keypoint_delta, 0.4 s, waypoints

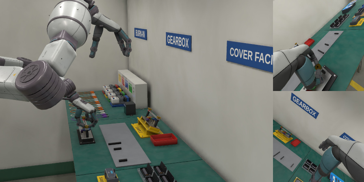R -115 153 1408, 0 100 0, 94 0 34, 119, tips 21 -14 152, 30 130 154, 6 130 155. L -286 606 1804, 3 100 -4, -98 3 20, 9, tips 25 -36 133, 26 -76 135, 9 -56 78. Base. Camera 691, -1 22 98, 100 2 0

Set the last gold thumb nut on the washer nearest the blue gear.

R500500500 L498501499495500501503500499t500502500i500499499m500501501 B500500500
